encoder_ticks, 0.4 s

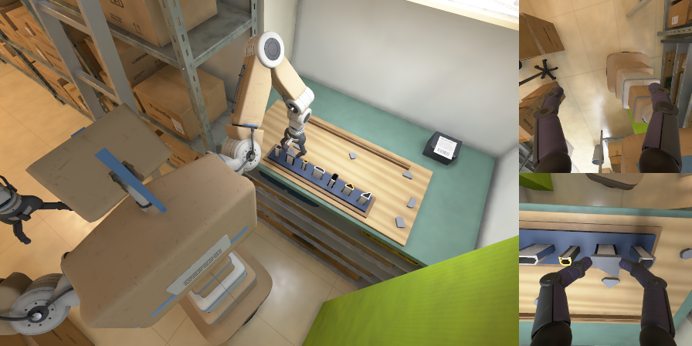R joints 149 38 88 129 33 11 85, 35 -568 113, 0 0 -100, 98 18 0, 40, tips 0 -28 146, 0 28 146. L joints 133 39 -105 122 -84 34 -99, 318 258 255, 0 0 -100, 0 -100 0, 126, tips 0 75 146, 0 -74 147. Torso joints 541. Base. Camera -322 -18 979, 38 -37 -85, -70 -71 0
3744,2480,3054,3520,2428,2176,3021,40,0,-28,146,0,28,146,3556,2490,858,3433,1094,2432,918,126,0,75,146,0,-74,147,541,0,0,2048

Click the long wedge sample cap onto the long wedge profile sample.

3736,2501,3071,3514,2424,2155,3023,24,0,0,135,0,-11,128,3556,2490,858,3433,1094,2432,918,126,0,75,146,0,-74,147,541,0,0,2048
